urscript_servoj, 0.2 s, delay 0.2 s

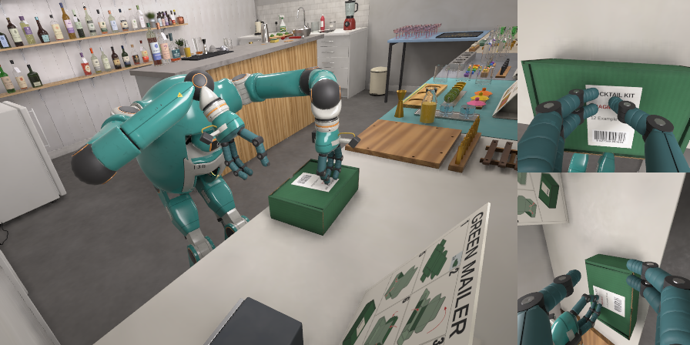R joints 107 60 -44 116 70 -97 -120, 564 -98 988, 56 16 -82, -79 -20 -58, 59, tips 0 -39 145, 12 38 147, -12 38 147. L joints 123 43 -75 65 -86 99 -27, 627 107 893, 0 6 -100, 25 -97 -6, 12, tips 0 15 145, 12 -15 146, -12 -15 146. Torso joints 345. Base. Camera 1108 -488 1326, -71 52 -47, 63 77 -11
servoj([1.8725, 1.0419, -0.7618, 2.0253, 1.2221, -1.6885, -2.1005]) # right
rq_move(135) # right
set_thumb([0.000, -0.039, 0.145]) # right
set_index([0.012, 0.038, 0.147]) # right
set_middle([-0.012, 0.038, 0.147]) # right
servoj([2.1422, 0.7584, -1.3017, 1.1265, -1.5027, 1.7216, -0.4739]) # left
rq_move(230) # left
set_thumb([0.000, 0.015, 0.145]) # left
set_index([0.012, -0.015, 0.146]) # left
set_middle([-0.012, -0.015, 0.146]) # left
set_torso([0.345])
set_base([0.000, 0.000, 0.0000])

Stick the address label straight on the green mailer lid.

servoj([1.8759, 1.0376, -0.7642, 2.0228, 1.2208, -1.6910, -2.0992]) # right
rq_move(134) # right
servoj([2.1756, 0.6227, -1.3050, 1.0276, -1.5059, 1.7259, -0.4316]) # left
rq_move(229) # left
set_thumb([0.000, 0.015, 0.146]) # left
